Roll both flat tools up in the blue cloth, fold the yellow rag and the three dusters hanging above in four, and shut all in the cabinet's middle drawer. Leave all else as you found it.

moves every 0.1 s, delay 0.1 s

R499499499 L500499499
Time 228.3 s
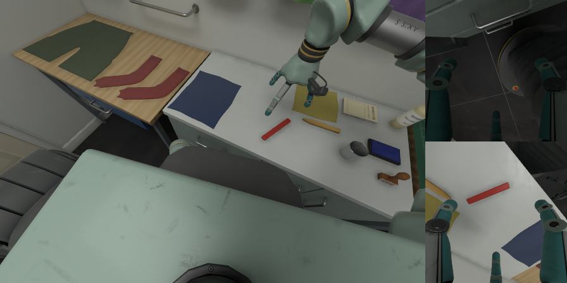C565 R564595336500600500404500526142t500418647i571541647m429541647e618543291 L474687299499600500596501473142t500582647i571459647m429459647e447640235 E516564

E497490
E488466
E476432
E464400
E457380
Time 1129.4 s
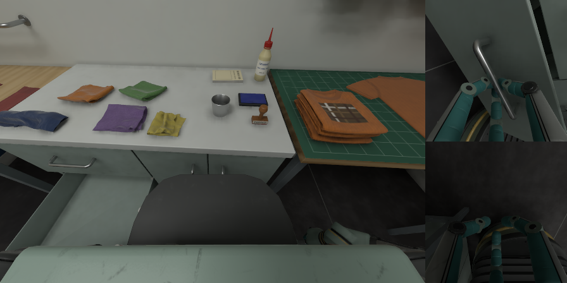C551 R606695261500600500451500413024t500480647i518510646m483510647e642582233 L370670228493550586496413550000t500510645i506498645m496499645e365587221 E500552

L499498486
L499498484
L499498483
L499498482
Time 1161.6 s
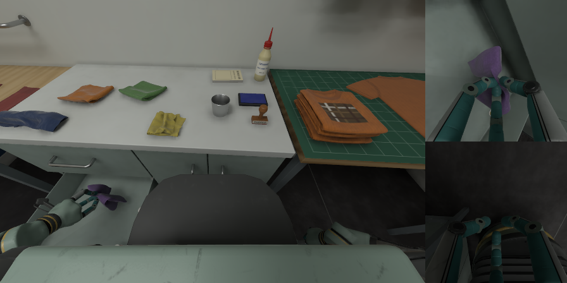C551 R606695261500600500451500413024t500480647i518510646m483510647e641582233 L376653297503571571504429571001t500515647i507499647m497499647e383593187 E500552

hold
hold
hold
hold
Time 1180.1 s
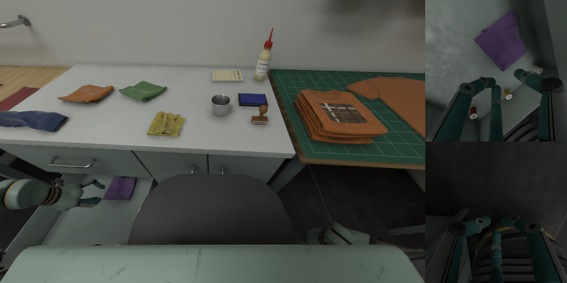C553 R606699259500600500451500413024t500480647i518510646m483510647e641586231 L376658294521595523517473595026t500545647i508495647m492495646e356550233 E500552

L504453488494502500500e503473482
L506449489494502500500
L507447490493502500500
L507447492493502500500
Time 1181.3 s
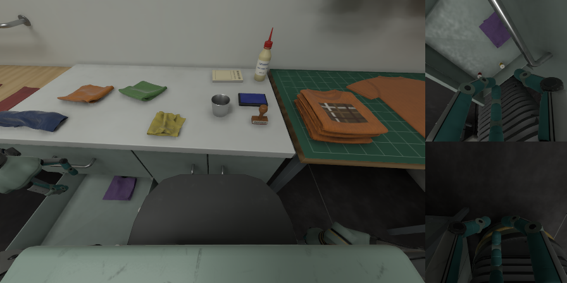C551 R606695261500600500451500413024t500480647i518510646m483510647e641582233 L384603293516598507523489597026t500545647i508495647m492495646e361523223 E500552

L516448506499502503500
L516451508499502503500
L516453510499502503500
L518455515500502503500
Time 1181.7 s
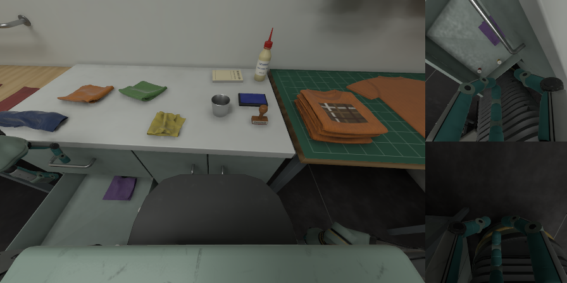C553 R605699259500600500451500413024t500480647i518510646m483510647e641586231 L388593293513599506525491596026t500545647i508495647m492495646e361524222 E500552

L519456521500502503500
L520457528501502503500
L520459535501502503500
L521463540502503503500
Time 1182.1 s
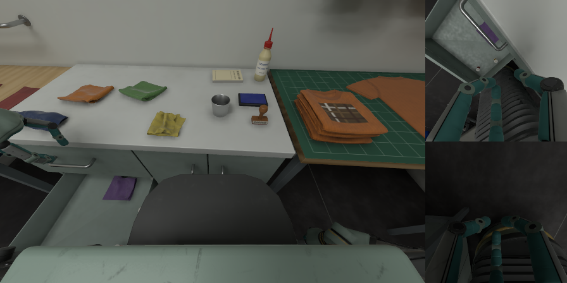C553 R605699259500600500451500413024t500480647i518510646m483510647e641586231 L394578301509599505527492596026t500545647i508495647m492495646e363518233 E500552

L522468544502503503500
L522477545502503503500
L520484546502503502500
L518490548502503501500
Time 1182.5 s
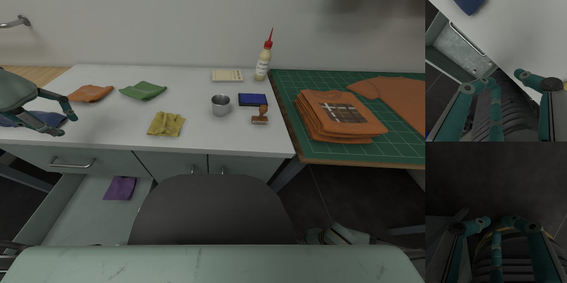C553 R605699259500600500451500413024t500480647i518510646m483510647e641586231 L401569316505600506530492595026t500545647i508495647m492495646e370505247 E500552

L516492549503503501500
L516494551
L516494552503502500500
L516496553503502500500
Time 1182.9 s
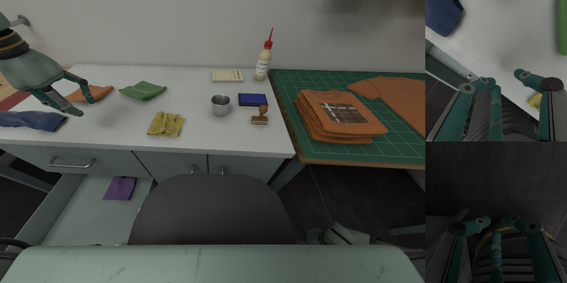C553 R605699258500600500451500413024t500480647i518510646m483510647e641586231 L406567332504600508533491594026t500545647i508495647m492495646e379500262 E500552

L516497552503503500500
L516499550501503501500
L517501547500504501500e527507547
L518505544499504501500e524514546
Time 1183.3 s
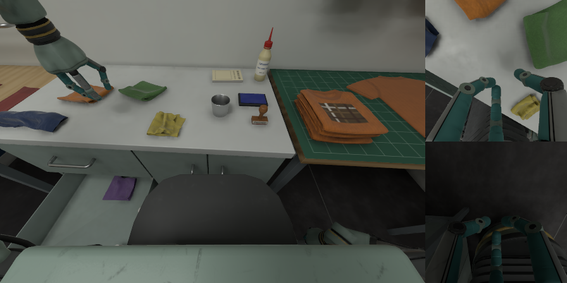C553 R605699258500600500451500413024t500480647i518510646m483510647e641586231 L410567347504600509536490593026t500545647i508495647m492495646e385498273 E500552

L518509540499504501500e520520544
L516512536499503501500e519521540
L515513531499503501500e520519536
L513512526499502500500
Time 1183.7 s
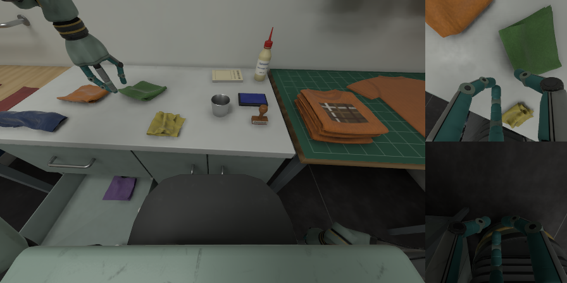C551 R606695260500600500451500413024t500480647i518510646m483510647e641582233 L416566364502600507540493591026t500545647i508495647m492495646e395501292 E500552

L511510521499502500500
L509508516499502500500
L506505510
L503503505
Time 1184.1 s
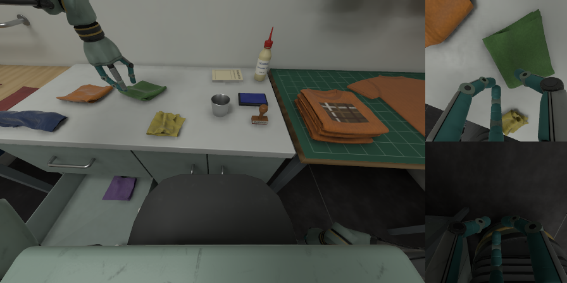C551 R606695260500600500451500413024t500480647i518510646m483510647e641582233 L420569370502600505542494591026t500545647i508495647m492495646e400503299 E500552

hold
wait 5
L499499498
hold
hold
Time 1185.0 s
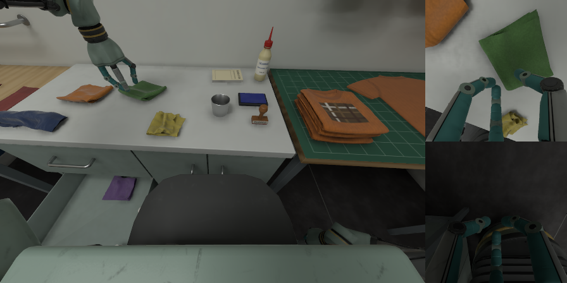C551 R606695260500600500451500413024t500480647i518510646m483510647e641582233 L420570370502600505542494590026t500545647i508495647m492495646e400504300 E500552

hold
L498504499
L496509499499501500500
L495514499499502501500
L494517499499503501500
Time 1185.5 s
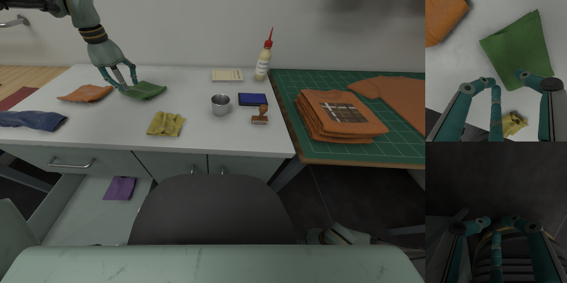C551 R606695260500600500451500413024t500480647i518510646m483510647e641582233 L419572370502600505543495590026t500545647i508495647m492495646e400505300 E500552

L494518499499503501500
L494518499
L495516499499502501500
L496514499499502501500
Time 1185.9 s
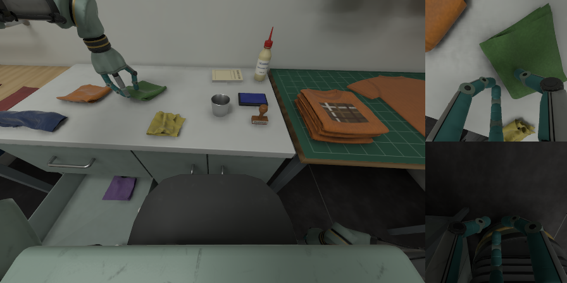C551 R606695260500600500451500413024t500480647i518510646m483510647e641582233 L418578370501600504545496589026t500545647i508495647m492495646e399507301 E500552

hold
L498504499499501500500
hold
hold
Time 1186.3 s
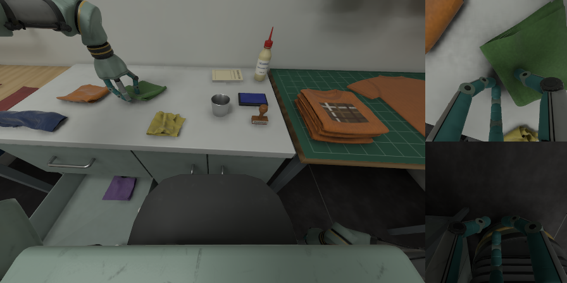C551 R606695260500600500451500413024t500480647i518510646m483510647e641582233 L417581370500600502547498588026t500545647i508495647m492495646e399509302 E500552

hold
Lt500490500
Lt500495503
Lt500494502
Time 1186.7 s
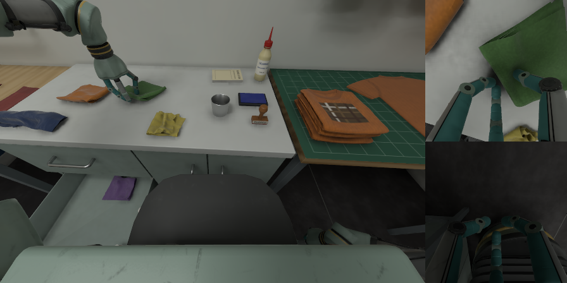C551 R606695260500600500451500413024t500480647i518510646m483510647e641582233 L417581370501600502547498588022t500539648i508495647m492495646e399509302 E500552

L500500499t500494502
Lt500492501
Lt500491500
Lt500489499
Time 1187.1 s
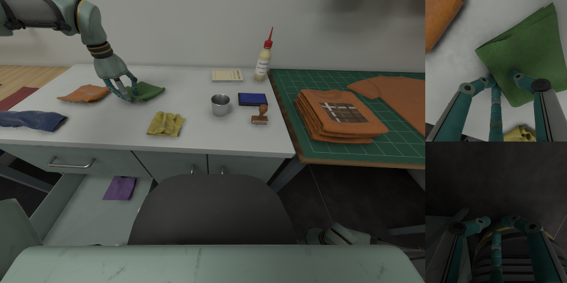C551 R606695260500600500451500413024t500480647i518510646m483510647e641582233 L417580371501600503547497588018t500532650i508495647m492495646e399508302 E500552

Lt500489499
Lt500489499
Lt500489498
Lt500489497
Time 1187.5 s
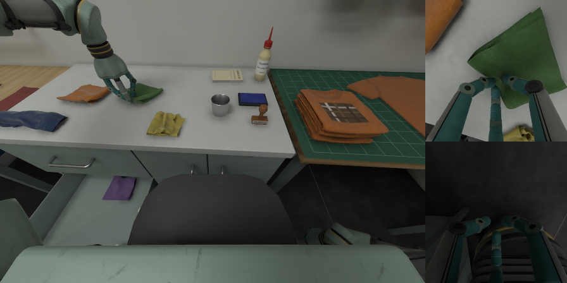C551 R606695260500600500451500413024t500480647i518510646m483510647e641582233 L417580371501600503547497588010t500520649i508495647m492494647e399508302 E500552

Lt500488497
Lt500489497
Lt500489497
hold
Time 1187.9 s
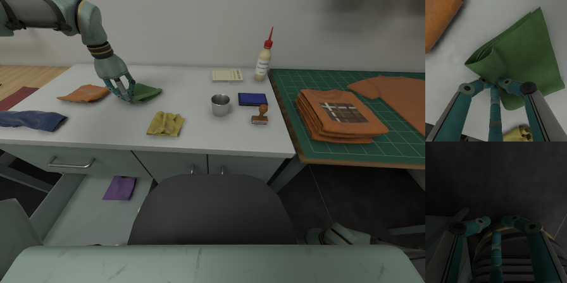C551 R606695260500600500451500413024t500480647i518510646m483510647e641582233 L417580370501600502547498588005t500511647i508493647m492493647e399509302 E500552

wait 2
Lt500493496
Lt500499499i496506499m504505499
Lm504505500
Li495506499m504506499
Lt500498499i495505499m505506499
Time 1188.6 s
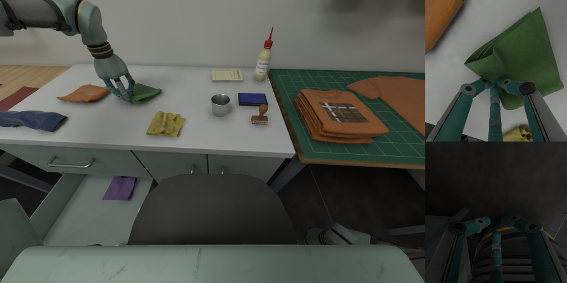C551 R606695260500600500451500413024t500480647i518510646m483510647e641582233 L417580370501600502547498588003t500512648i506494648m494494648e399508302 E500552

Li499503499m506506499
Lt500495498i495505497m505504497
Lt500488495i487509492m513509491
Lt500482491i480513486m519513485
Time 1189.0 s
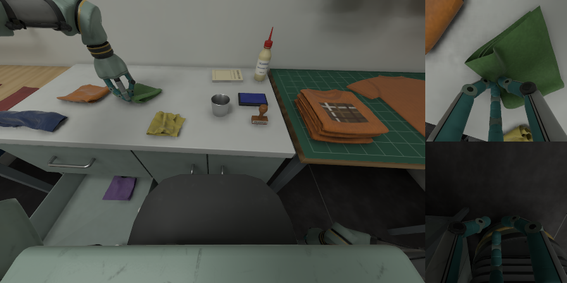C551 R606695260500600500451500413024t500480647i518510646m483510647e641582233 L417580370501600502547498588002t500512648i506495648m495496648e399508302 E500552

Lt500480489i477515482m522514482
hold
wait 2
L499497498501500499500
L499493498502500499500
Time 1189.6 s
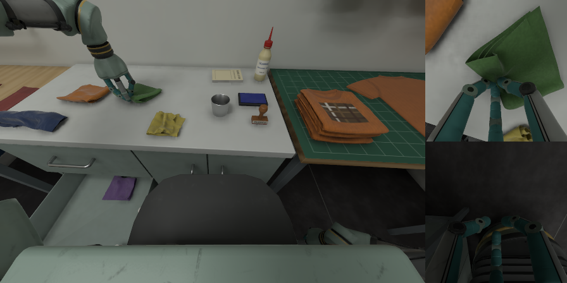C551 R606695260500600500451500413024t500480647i518510646m483510647e641582233 L417580370501600502547498588001t500511647i505496648m495496648e399508302 E500552

L498488498503499499500
L498484498503499499500
L499482497503499499500
L499482497503499499500
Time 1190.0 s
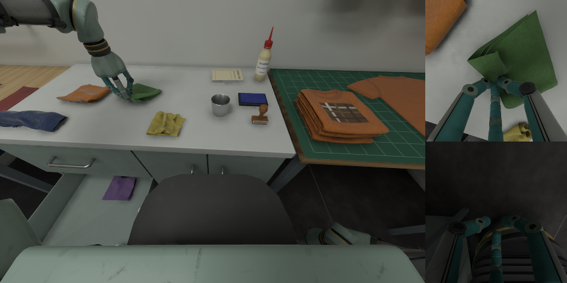C551 R606695260500600500451500413024t500480647i518510646m483510647e641582233 L417577370502600505546495589001t500511647i505496648m495496648e398506299 E500552

L499483497503500498500
L498483497503500498500
L498484498503500498500
L499487498503499499500
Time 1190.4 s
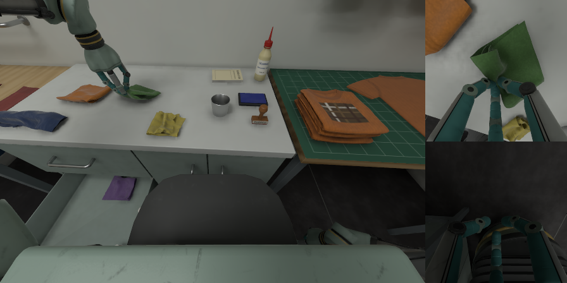C551 R606695260500600500451500413024t500480647i518510646m483510647e641582233 L416572370503600508546491588001t500511647i505496648m495496648e396504297 E500552

L499491499
hold
hold
hold
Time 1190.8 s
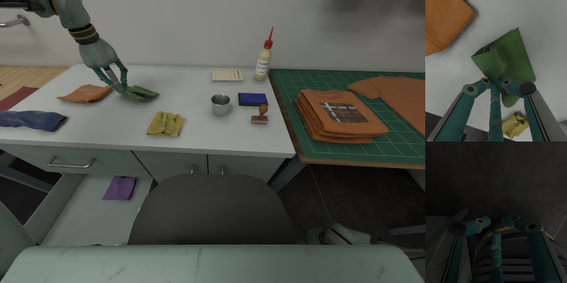C551 R606695260500600500451500413024t500480647i518510646m483510647e641582233 L416569370504599511545489589000t500511647i505496648m495496648e396503296 E500552

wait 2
L499495498e498502501
L499491497501499500500
L498487496501498500500
L497486496501497500500
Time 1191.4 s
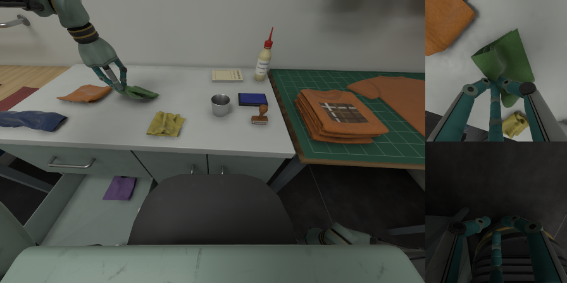C551 R606695260500600500451500413024t500480647i518510646m483510647e641582233 L416568369504599511545489589000t500511647i505496648m495496648e395503295 E500552

L496484496501497499500
L496484496501497499500
L496483496501497499500
L496484496501497500500
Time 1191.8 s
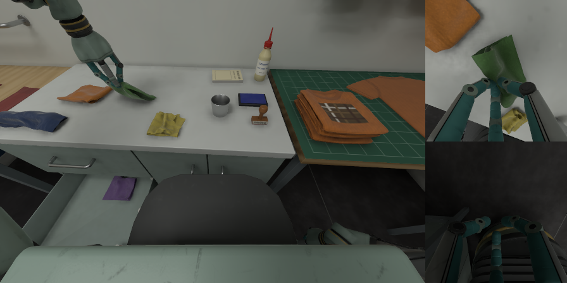C553 R605699258500600500451500413024t500480647i518510646m483510647e641586231 L415568366504599512542487590000t500511647i505496648m495496648e394506291 E500552

L497485497
L498488497501498500500
L498492498
hold
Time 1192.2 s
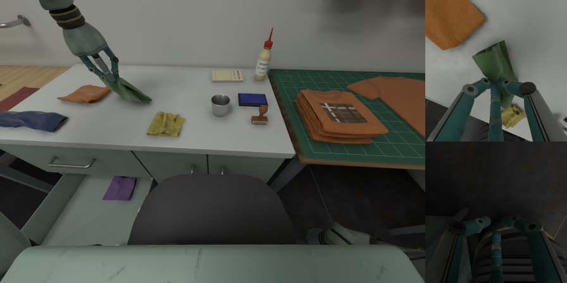C553 R605699258500600500451500413024t500480647i518510646m483510647e641586231 L414564365504599513539486591000t500511647i505496648m495496648e394504290 E500552

hold
hold
hold
hold
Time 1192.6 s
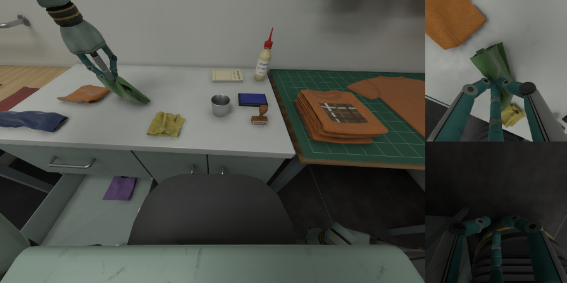C553 R605699258500600500451500413024t500480647i518510646m483510647e641586231 L413563365504599514539486591000t500511647i505496648m495496648e394503289 E500552

hold
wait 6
L500498499
L499495498
L499492498501499500500
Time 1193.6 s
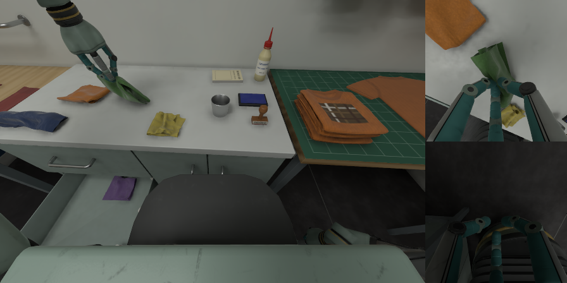C553 R605699258500600500451500413024t500480647i518510646m483510647e641586231 L414563365504599514539486591000t500511647i505496648m495496648e394503289 E500552

L498489497
L498487497500498500500
L498486497500498499500
L498486498500498499500
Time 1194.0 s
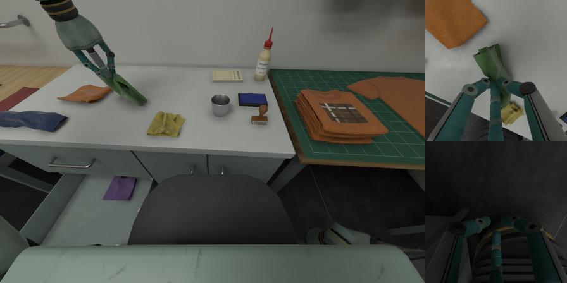C553 R605699258500600500451500413024t500480647i518510646m483510647e641586231 L413559365504599514537486592000t500511647i505496648m495496648e395501288 E500552

L498485497500498499500
L498485497500498500500
L498487497500498500500e503499501
L499489498500498500500e501502502
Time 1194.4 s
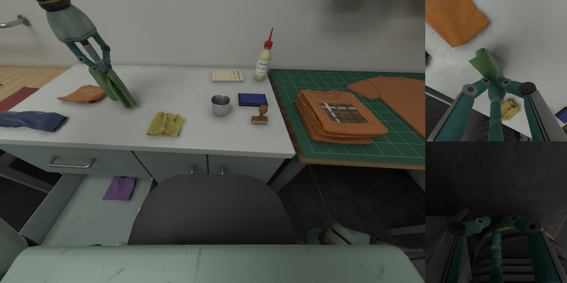C553 R605699258500600500451500413024t500480647i518510646m483510647e641586231 L412555364504599514535485593000t500511647i505496648m495496648e396500287 E500552

hold
hold
hold
hold
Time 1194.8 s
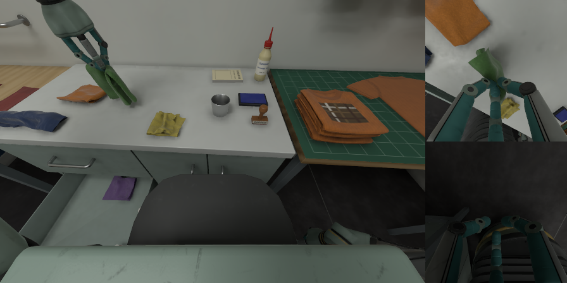C551 R606695260500600500451500413024t500480647i518510646m483510647e641582233 L413549366504599514534485593000t500511647i505496648m495496648e396496289 E500552

hold
hold
hold
hold
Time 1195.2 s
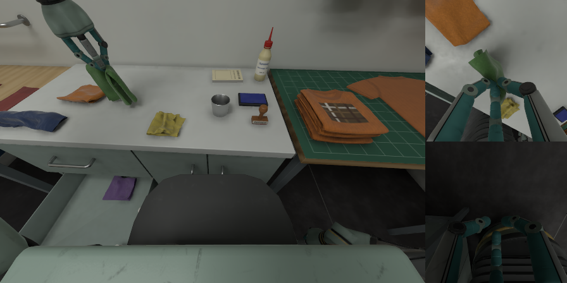C551 R606695260500600500451500413024t500480647i518510646m483510647e641582233 L413549366504599514534485593000t500511647i505496648m495496648e396496290 E500552

hold
hold
hold
hold
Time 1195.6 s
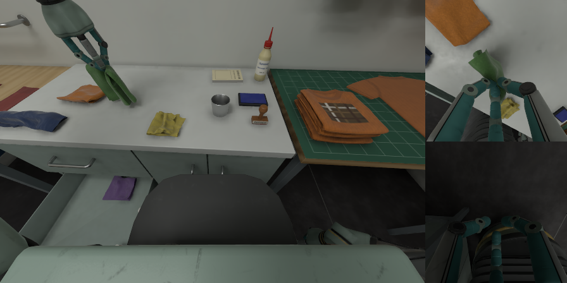C551 R606695260500600500451500413024t500480647i518510646m483510647e641582233 L413549366504599514534485593000t500511647i505496648m495496648e396496290 E500552

hold
hold
hold
hold
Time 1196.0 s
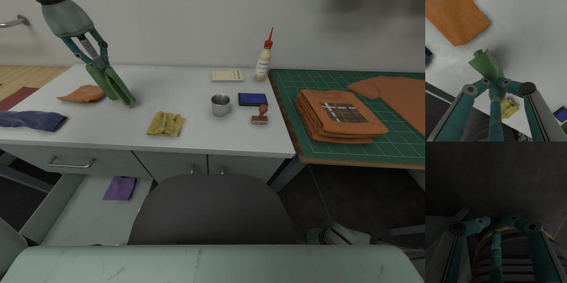C551 R606695260500600500451500413024t500480647i518510646m483510647e641582233 L413549366504599514534485593000t500511647i505496648m495496648e396496290 E500552

hold
hold
hold
hold
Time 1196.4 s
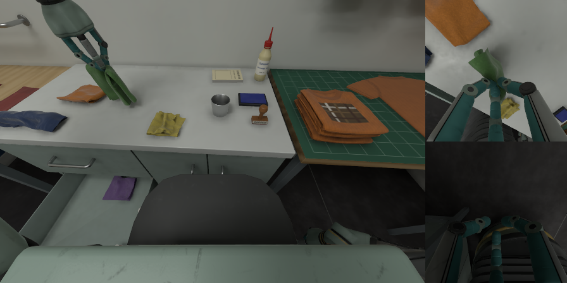C551 R606695260500600500451500413024t500480647i518510646m483510647e641582233 L413549366504599514534485593000t500511647i505496648m495496648e396496290 E500552

hold
hold
hold
hold
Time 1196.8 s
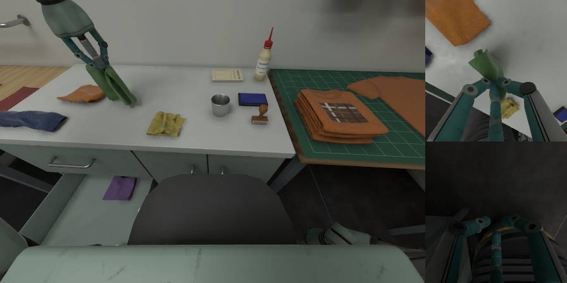C551 R606695260500600500451500413024t500480647i518510646m483510647e641582233 L413549366504599514534485593000t500511647i505496648m495496648e396496290 E500552

hold
hold
hold
hold
hold
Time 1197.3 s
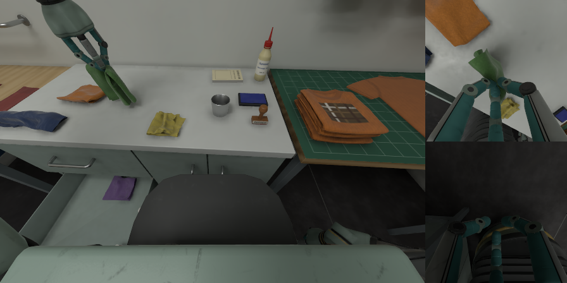C551 R606695260500600500451500413024t500480647i518510646m483510647e641582233 L413549366504599514534485593000t500511647i505496648m495496648e396496290 E500552

L498498496
L498498493
L496497487499499500500
L495497482499498499500
L493496476499497499500
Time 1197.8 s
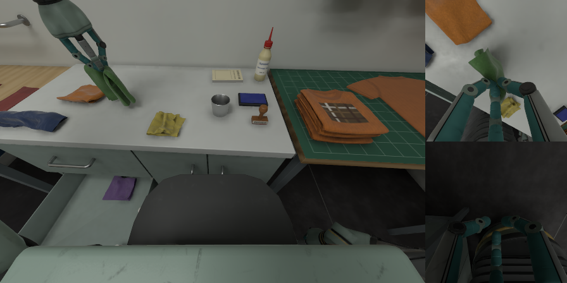C551 R606695260500600500451500413024t500480647i518510646m483510647e641582233 L412549364504599514533486593000t500511647i505496648m495496648e395496288 E500552

L491496472499496499500
L489496467498496499500
L488496463498495498500
L486497459497495498500
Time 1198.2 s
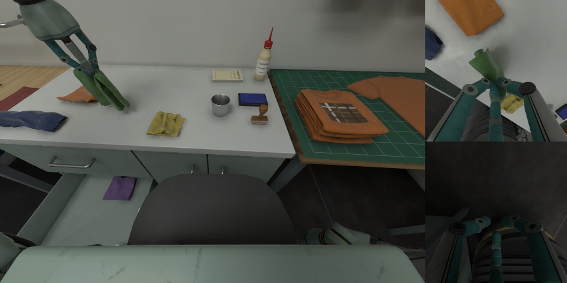C551 R606695260500600500451500413024t500480647i518510646m483510647e641582233 L410548355505599513529486595000t500511647i505496648m495496648e390495281 E500552

L485497456497494498500
L484498455497494498500e475506466
L483498454497494498500e475509465
L482499454497495498500e475511465
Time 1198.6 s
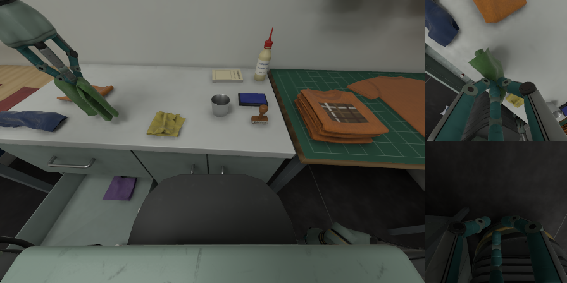C551 R606695260500600500451500413024t500480647i518510646m483510647e641582233 L405547340507599510522489597000t500511647i505496648m495496648e380496267 E500552

L482499454497495498500e477512464
L481500454498495498500
L479502452498495498500
L477504451498495498500
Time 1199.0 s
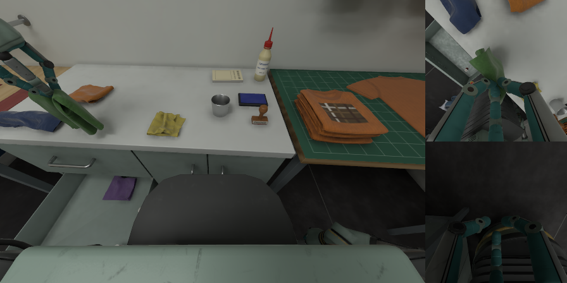C551 R606695261500600500451500413024t500480647i518510646m483510647e641582233 L399548325509599508516490598000t500511647i505496648m495496648e372501254 E500552

L476506451497495498500
L476508452497495498500
L477509454497495497500
L478511457498495497500e481538468
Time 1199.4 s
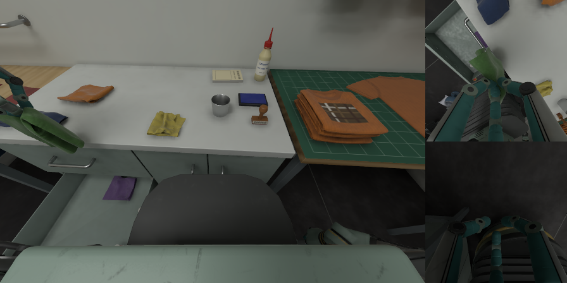C551 R606695261500600500451500413024t500480647i518510646m483510647e641582233 L392550311511599507511492599000t500511647i505496648m495496648e367507244 E500552

L479512461498496497500
L481514466498496498500
L483516471498497498500
L485522474e494524475
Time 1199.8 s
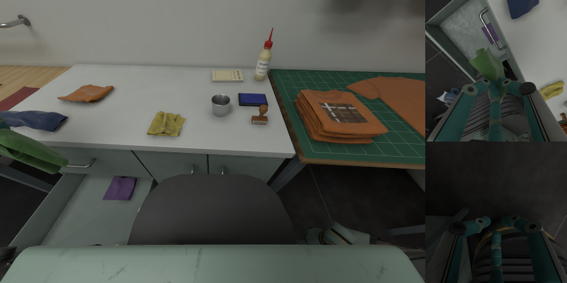C551 R606695261500600500451500413024t500480647i518510646m483510647e642582233 L385555298514599506505494600000t500511647i505496648m495496648e360523232 E500552

L486529477499499498500e497519471
L486536478500500498500
L487542479
L488547480501500498500
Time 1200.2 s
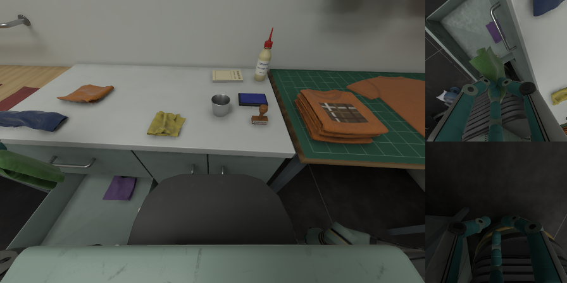C551 R606695261500600500451500413024t500480647i518510646m483510647e641582233 L381566291516599506505494600000t500511647i505496648m495496648e360528222 E500552

L489551483
L491552486500499498500
L492552489500500498500
L494550493501500498500
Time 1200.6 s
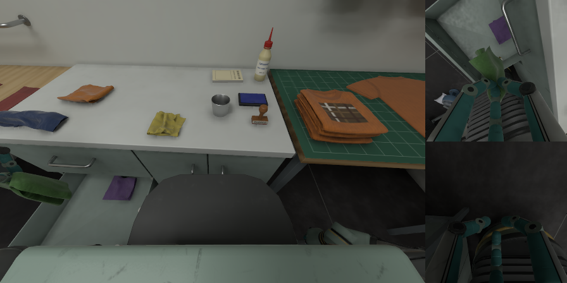C551 R606695261500600500451500413024t500480647i518510646m483510647e642582233 L378583287518598506504493600000t500511647i505496648m495496648e361531214 E500552

L496548496502500499500
L497547498503499500500
L497547500503499500500e498513497
L497547501503499500500
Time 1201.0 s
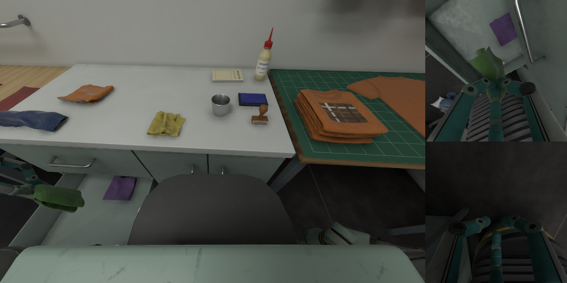C551 R606695261500600500451500413024t500480647i518510646m483510647e642582233 L377599286519598508504491599000t500511647i505496648m495496648e361534211 E500552

L498547502503500500500
L499547502503500500500
L499547503504500500500
L499547503
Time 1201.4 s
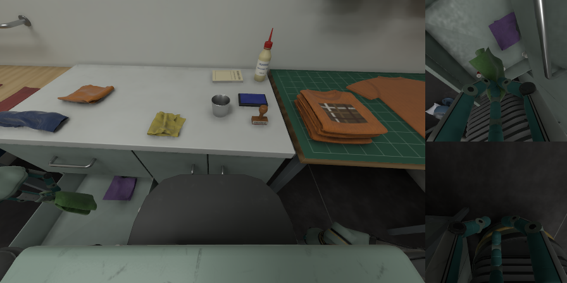C553 R606699259500600500451500413024t500480647i518510646m483510647e641586231 L376619285520597511504488599000t500511647i505496648m495496648e359542211 E500552

L499546504504499500500
L500545505504499500500
L500543507504499500500
L501541509504500500500
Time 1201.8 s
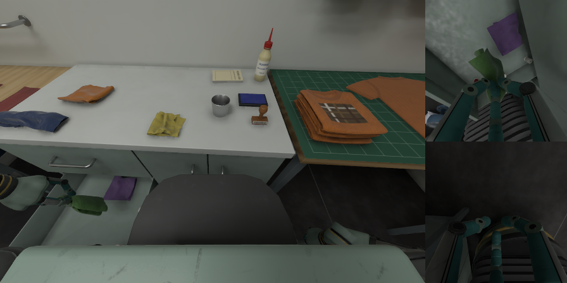C553 R605699259500600500451500413024t500480647i518510646m483510647e641586231 L375634287520597515503484599000t500511647i505496648m495496648e358545215 E500552

L500539512504500501500
L501536514504500500500
L501533515504499500500
L501529515504499500500
